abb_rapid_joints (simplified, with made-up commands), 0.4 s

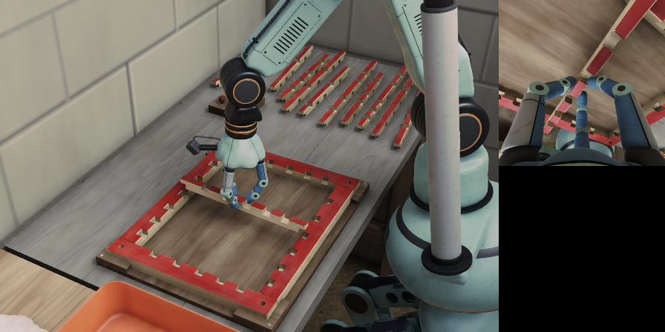R joints -38 9 121 -6 39 132, 289 256 69, 0 7 -100, 1 -100 -7, 18, tips 0 -19 147, 14 8 146, -13 8 145. Torso joints 166. Base. Camera -245 1161 889, 40 -71 -58, -87 -49 0
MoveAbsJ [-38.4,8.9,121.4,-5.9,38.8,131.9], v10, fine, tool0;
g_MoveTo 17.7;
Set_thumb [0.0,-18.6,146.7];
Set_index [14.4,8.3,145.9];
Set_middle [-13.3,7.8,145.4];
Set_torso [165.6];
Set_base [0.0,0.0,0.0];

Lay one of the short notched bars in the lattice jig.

MoveAbsJ [-38.3,9.1,121.5,-5.7,38.3,131.7], v10, fine, tool0;
g_MoveTo 2.4;
Set_thumb [0.0,-10.6,143.5];
Set_index [10.0,1.1,142.9];
Set_middle [-12.9,4.0,144.4];
Set_base [-0.2,-0.1,0.0];
